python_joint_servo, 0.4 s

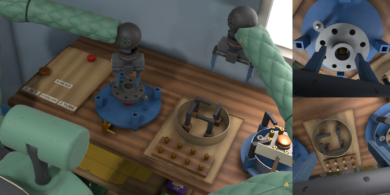R joints 131 52 -101 101 -61 106 -129, 678 -298 257, 0 0 -100, 0 -100 0, 110. L joints 131 35 -107 117 124 -83 107, 593 44 125, -1 0 -100, 53 -85 0, 62. Torso joints 328. Camera -453 -546 1188, 65 32 -69, 47 -88 4
right.servo_j([2.294, 0.906, -1.759, 1.768, -1.060, 1.855, -2.248])
right.gripper.move(0.110)
left.servo_j([2.291, 0.604, -1.862, 2.040, 2.156, -1.446, 1.866])
left.gripper.move(0.062)
torso.move(0.328)

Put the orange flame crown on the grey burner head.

right.servo_j([2.295, 0.905, -1.759, 1.767, -1.060, 1.856, -2.248])
left.servo_j([2.328, 0.750, -1.881, 2.075, 2.151, -1.517, 1.778])
